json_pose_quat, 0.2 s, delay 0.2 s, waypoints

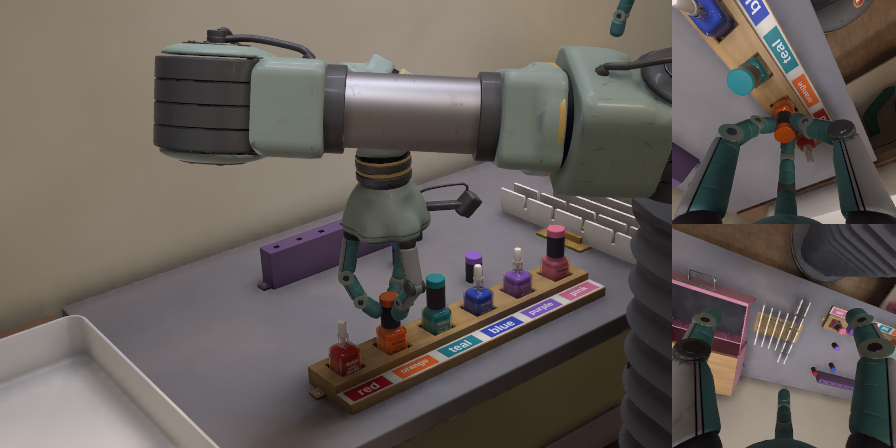R 433 -130 300, 0 0 -100, 0 100 0, 142, tips 0 -82 147, 71 41 147, -71 41 147. L 355 329 77, 0 0 -100, -99 -13 0, 16, tips 0 16 146, 9 -12 145, -17 -4 146. Base. Camera -531 749 616, 85 -34 -41, -40 -91 -6
{"right": {"position": [0.433, -0.130, 0.300], "rotation": [0.001, -0.001, -1.000, 0.000], "gripper": 0.142, "thumb": [0.000, -0.082, 0.147], "index": [0.071, 0.041, 0.147], "middle": [-0.071, 0.041, 0.147]}, "left": {"position": [0.355, 0.329, 0.077], "rotation": [0.002, 0.750, -0.661, -0.001], "gripper": 0.016, "thumb": [0.000, 0.016, 0.146], "index": [0.009, -0.012, 0.145], "middle": [-0.017, -0.004, 0.146]}, "base": [0.000, 0.000, 0.000]}

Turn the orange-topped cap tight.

{"right": {"rotation": [0.001, -0.001, -1.000, -0.001]}, "left": {"rotation": [0.002, 0.690, -0.724, -0.002], "gripper": 0.002, "thumb": [0.000, 0.005, 0.141], "index": [0.003, 0.005, 0.138], "middle": [0.003, -0.006, 0.138]}}
